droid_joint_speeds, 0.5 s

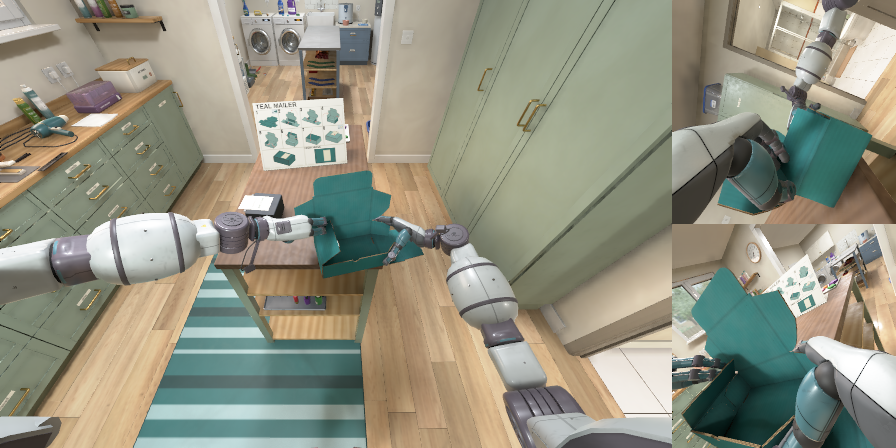R joints 21 24 -9 84 92 -65 1, 634 -132 893, -26 88 -39, 96 28 -1, 119, tips 21 -30 142, 30 148 141, 6 146 144. L joints 68 57 -92 110 -23 4 51, 623 75 961, 60 -36 -71, 4 91 -42, 30, tips 21 -33 153, 30 -86 155, 6 -82 155. Torso joints 567. Base. Head 0 47. Camera 109 0 1547, 68 0 -73, 0 -100 0

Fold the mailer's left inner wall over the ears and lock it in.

[0.00, 0.00, 0.00, 0.00, 0.00, 0.00, 0.00, 0.00, 0.000, 0.000, 0.000, 0.001, -0.002, 0.001, 0.000, 0.000, 0.000, 0.11, -0.05, -0.20, 0.07, -0.07, -0.32, -0.08, 0.76, 0.000, 0.000, 0.000, 0.000, 0.007, 0.001, 0.000, 0.000, 0.000, 0.000, 0.000, 0.000, 0.000, 0.00, 0.00]
